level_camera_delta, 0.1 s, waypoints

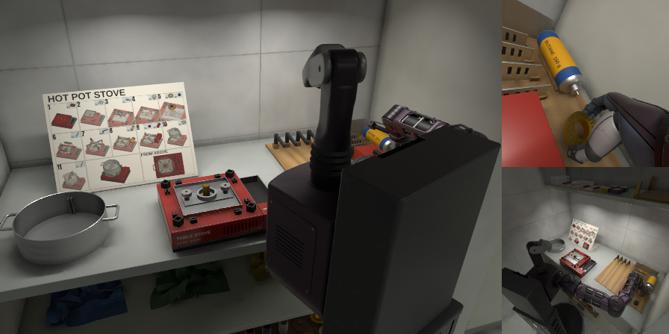R 487 614 1204, 0 100 0, 72 0 70, 49, tips 13 8 104, 20 70 105, 5 70 105, -8 35 47, -18 35 43. Base. Camera 643, 0 47 88, 100 -1 0

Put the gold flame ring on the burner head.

R498475499500500500486t501517498i499491499m500491499r500500500l501499501 B500500500
